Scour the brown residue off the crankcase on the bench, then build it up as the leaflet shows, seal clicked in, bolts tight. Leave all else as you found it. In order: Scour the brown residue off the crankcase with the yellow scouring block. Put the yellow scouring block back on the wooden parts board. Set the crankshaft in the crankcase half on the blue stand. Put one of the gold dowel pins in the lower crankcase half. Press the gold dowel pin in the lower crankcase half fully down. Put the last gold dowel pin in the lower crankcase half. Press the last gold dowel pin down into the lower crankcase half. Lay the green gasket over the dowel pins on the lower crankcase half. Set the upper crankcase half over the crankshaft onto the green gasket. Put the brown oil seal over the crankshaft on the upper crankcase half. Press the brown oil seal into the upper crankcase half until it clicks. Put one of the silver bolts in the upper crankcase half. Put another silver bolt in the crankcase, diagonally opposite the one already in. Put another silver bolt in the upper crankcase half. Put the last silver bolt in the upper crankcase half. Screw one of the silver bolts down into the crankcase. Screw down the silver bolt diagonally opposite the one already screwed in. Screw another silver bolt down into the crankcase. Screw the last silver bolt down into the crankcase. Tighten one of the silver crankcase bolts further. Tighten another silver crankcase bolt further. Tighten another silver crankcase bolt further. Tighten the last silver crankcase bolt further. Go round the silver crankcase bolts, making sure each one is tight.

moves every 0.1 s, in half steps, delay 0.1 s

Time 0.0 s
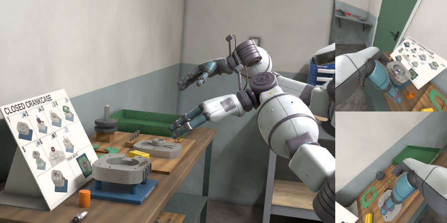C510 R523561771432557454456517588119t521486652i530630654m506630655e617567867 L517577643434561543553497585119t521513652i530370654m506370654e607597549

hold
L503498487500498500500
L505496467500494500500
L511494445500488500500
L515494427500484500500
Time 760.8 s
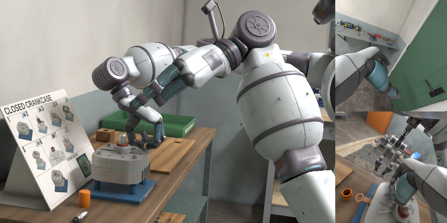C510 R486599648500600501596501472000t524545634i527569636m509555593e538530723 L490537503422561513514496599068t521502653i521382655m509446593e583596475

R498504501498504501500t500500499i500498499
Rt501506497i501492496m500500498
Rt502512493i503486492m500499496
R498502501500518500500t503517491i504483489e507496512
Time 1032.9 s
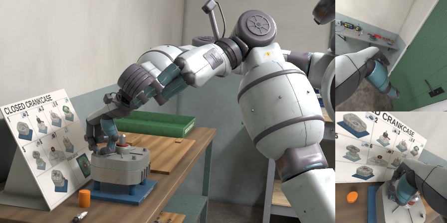C510 R455600631499600500428500570000t521544634i527569636m509556579e532529710 L490537503421561513514496599068t521502653i521382655m509446593e584595474

R497506495499530498500
R497506495502526499500
hold
hold
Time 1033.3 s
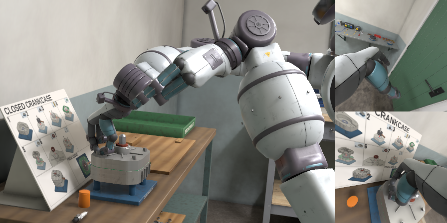C510 R455600631500600500439500579000t521544634i527569636m509556579e531530706 L490537503422561513514496599068t521502653i521382655m509446593e584595474

hold
R495508496499516498500e495504482
R497508495499532498500e491508468
R497508495500526500500
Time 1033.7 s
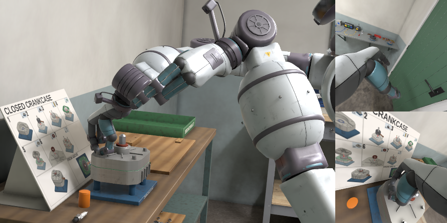C510 R455600631500600500445500583000t522546634i528568635m509556579e531530705 L490537503421561513514496599068t521502653i521382655m509446593e584595474

R499504494500512500500
hold
Rt506512493i502488493
Rt508511496i502488494m500499501
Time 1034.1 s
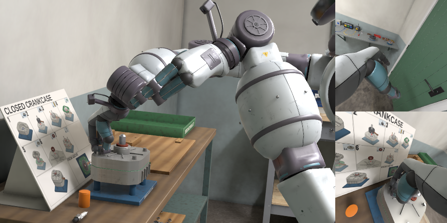C510 R454601632499600500453500588000t519557628i529559631m509556579e530531702 L489537504422561513514497599068t521502653i521382655m509446593e583595474

R503498496501500502500
R501500497t508511495m500499500
Rt509511495i502487492m500500499
hold
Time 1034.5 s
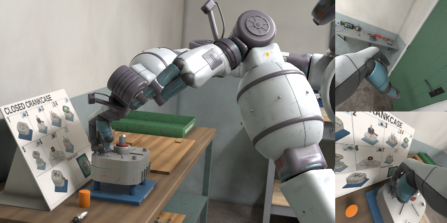C510 R454601632498600500453499588000t517558629i529558632m509555579e530531702 L490537503422561513514496599068t521502653i521382655m509446593e584595474

R500500500500500500500
hold
Rt510511494i503489492
hold
R501500497t510510494i504490492
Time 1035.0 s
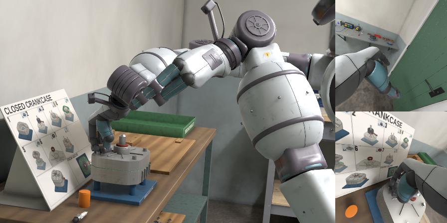C510 R454601632498600500453499588000t516558629i529557632m509556579e530531703 L490537503422561513514496599068t521502653i521382655m509446593e584595474

R500500500t509510494i504491492
Rt509509494
Ri505492493
Rt508508494i505493493
Rt507508495
Rt505503496i504500497m500500502
Rt502491501i503512503m500497505
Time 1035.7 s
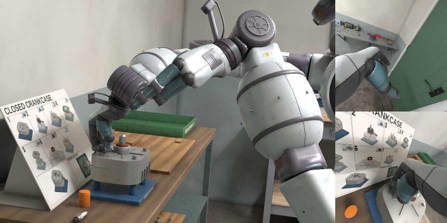C510 R454601633498600500453499588000t516557628i529557631m509555579e530531703 L490537503422561513514496599068t521502653i521382655m509446593e583595474

Rt504477505i502525506m500499508
Rt502474507i499526507m500500507
Rt503481505i497516503m500500508
Rt504490502i497505500m499500507
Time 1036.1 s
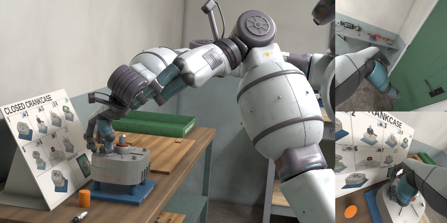C510 R454600633498600500453499588006t517540630i533578636m509554586e530531703 L490537503422561513514496599068t521502653i521382655m509446593e583595474

R501502493501500497500t504499500i498500500
R503502485500498496500t503502501i498499501m500501502
R505502484t502504501i498498501
Rt501503500i498498500
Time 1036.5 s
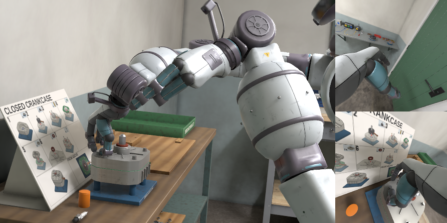C510 R454600632499600500453500588016t522532632i530583635m508554593e530531702 L490537503422561513514496599068t521502653i521382655m509446593e583595474

Rt501502500
hold
R498502501i499499500
Rt500501500
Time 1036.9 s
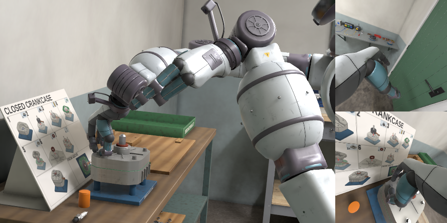C510 R455600630500600500452500588012t523536633i527581635m509554593e530531701 L490537503422561513514496599068t521502653i521382655m509446593e583595474

R500500500i499499500
R500492500t501501500i499499500
R500486500
R498486501500496500500
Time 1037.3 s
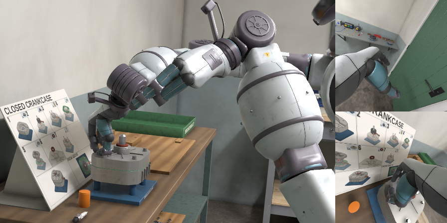C510 R455599630500600500452500588010t524537633i526580635m509554593e530531701 L490537503422561513514496599068t521502653i521382655m509446593e583595474

R498494501500490500500
R498498501500484500500
R500500500500478500500
R500500500500472500500e507488526
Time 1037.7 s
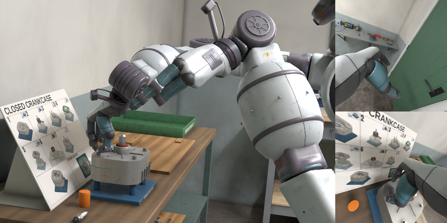C510 R454598630500600500445500584010t524537633i526580635m509554593e530530703 L490537503422561513514496599068t521502653i521382655m509446593e583595474

R500500500500466500500
R500498500500462500500
R500498500500460500500
R497498502498460501500e514492542
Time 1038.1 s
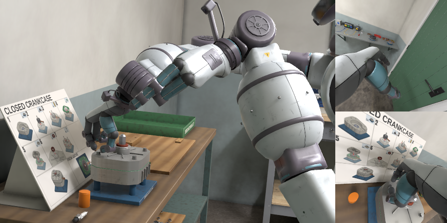C510 R454598630500600501427500568010t524537633i526580635m509554593e532528708 L490537503422561513514496599068t521502653i521382655m509446593e583596474

R498500501498460501500
R498500501498460501500
R500500500499460498500
R498500501499460498500e516496537
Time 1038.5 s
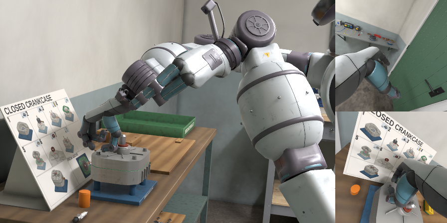C510 R454598630500600501411499545010t524537633i526580635m509554593e535527716 L490537503422561513514496599068t521502653i521382655m509446593e583596474

R498502501498460501500
R498500501498462501500
R500504500497464499500
R498500501498468501500e513500527
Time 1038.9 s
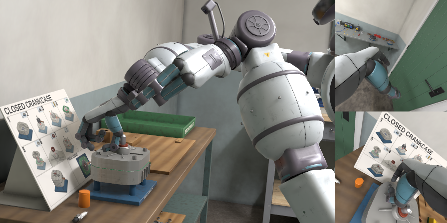C510 R454598630500600501402500519010t524537633i526580635m509554593e538527723 L490537503422561513514496599068t521502653i521382655m509446593e584596474

R498500501498472501500
R498498501498480501500
R500500500499486498500
hold
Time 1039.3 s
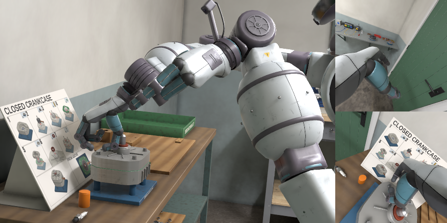C510 R453598630500600500400500501010t524537633i526580635m509554593e540527728 L490537503422561513514496599068t521502653i521382655m509446593e584595474

hold
hold
R499504498
R499508498498500501500
R499510498
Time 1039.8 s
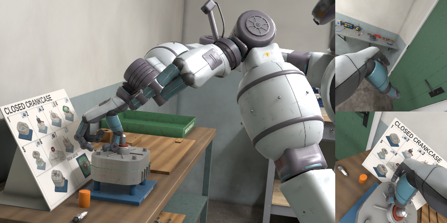C510 R453598630500600500400500499010t524537633i526580635m509554593e540528728 L490537503422561513514496599068t521502653i521382655m509446593e584595474

R500508500
hold
hold
hold
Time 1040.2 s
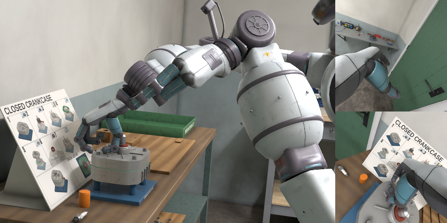C510 R453600630500600500400500499010t524537633i526580635m509554593e540529728 L490537503422561513514496599068t521502653i521382655m509446593e584595474

R500502500500502500500i500499500
Rt500504500i501496500
R502502499502502499500
Ri501496500
R500500500500502500500t500503500i500496500
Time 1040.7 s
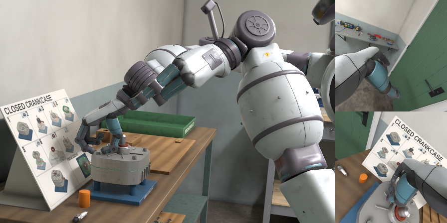C510 R454600630500600500400500500005t524540633i527576635m509554593e540529728 L490537503422561513514496599068t521502653i521382655m509446593e584595474

R500500500500506500500i500496500
R500500500500524500500t500503500i500496500
R502498499501538502500t500503500i501496500e485492469
R502500499501532502500t500504500i501496500
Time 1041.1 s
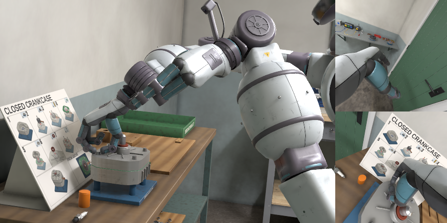C510 R454600630500600500401500511000t524543633i527572635m509554593e539529727 L490537503422561513514496599068t521502653i521382655m509446593e584595474

Rt500499500i499500500
Rt501505497i500495497m500500498
R500500500t502511494i502490494m500499496
Rt503515492i503486492
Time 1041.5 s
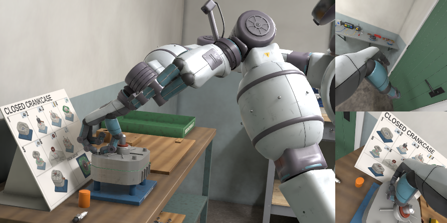C510 R454600630499600500402499521000t524544632i527570635m509554592e538528724 L490537503422561513514496599068t521502653i521382655m509446593e583595474

Rm500500496
R499498498500504500500t502516493i502486493m500500496
R499498498500522500500i502486492m500500496
R501500497500538500500t503516492i503485492m500500496
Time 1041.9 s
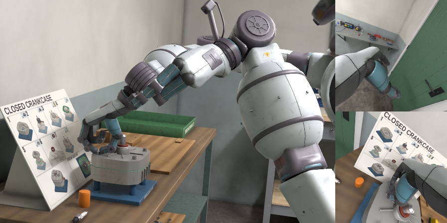C510 R454600630500600500403500523000t524545633i527569635m509554587e538528723 L490537503422561513514496599068t521502653i521382655m509446593e583595474

R501500497500532500500m500500496
R499500498
Rm500500496e498490492
hold
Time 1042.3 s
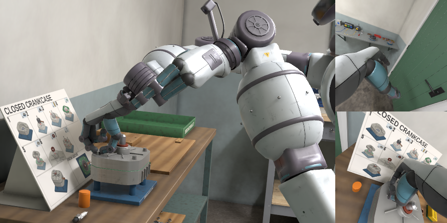C510 R454600630500600500408500540000t522545633i527569635m509554582e536529719 L490537503422561513514496599068t521502653i521382655m509446593e583595474

hold
Rm500502498
R500500500500512500500
R500500500500532500500
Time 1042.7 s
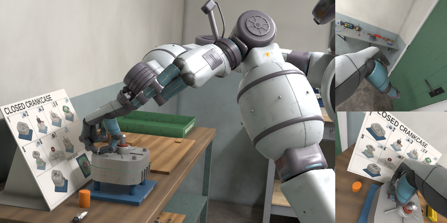C510 R454600630500600500408500540000t522545633i527569635m509555579e536528719 L490537503422561513514496599068t521502653i521382655m509446593e584595474

R500500500502538499500
hold
hold
hold
